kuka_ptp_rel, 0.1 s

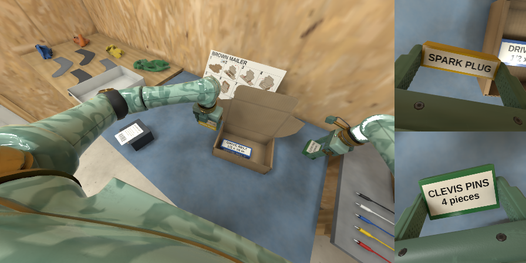R joints 60 35 -46 51 97 -95 -36, 595 -353 75, 10 24 -97, 93 -37 1, 84. L joints 69 31 -73 98 92 -108 90, 510 127 137, 20 -2 -98, -12 -99 0, 89. Torso joints 351. Base. Camera 130 28 599, 55 22 -80, 37 -93 0

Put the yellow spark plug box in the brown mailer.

R: PTP_REL {A1 -0.02, A2 0.03, A3 -0.01, A4 0.11, A5 0.00, A6 -0.01, A7 0.08}
R: GRIP(74.5)
L: PTP_REL {A1 0.90, A2 -3.83, A3 -0.73, A4 -2.86, A5 -0.13, A6 -0.38, A7 1.90}
L: GRIP(79.0)
